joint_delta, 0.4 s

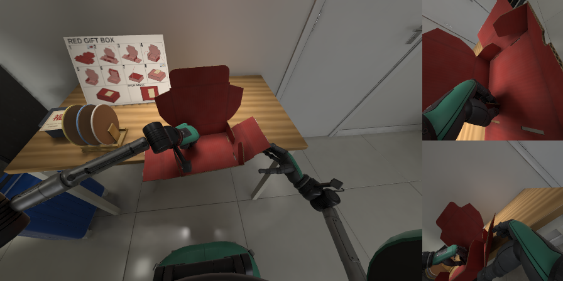R joints -18 12 20 104 122 -52 -21, 416 -238 806, 32 95 -1, 94 -32 14, 90, tips 15 -6 124, 21 99 125, 4 99 125, -12 100 122, -27 97 106. L joints 56 37 -68 110 29 -59 10, 518 30 779, 31 18 -94, -58 81 -4, 0, tips 15 -39 123, 21 -50 124, 4 -52 125, -12 -53 120, -28 -53 109. Torso joints 203. Base. Camera 156 -11 1246, 63 -9 -77, -12 -99 2

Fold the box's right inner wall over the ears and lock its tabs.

R498501489501503510490501t500500500i500501500m500501500r500501500l499504498 L496500497493497502502500t507464480i498521489m501511494r500503499l501505499 T499 B500500500
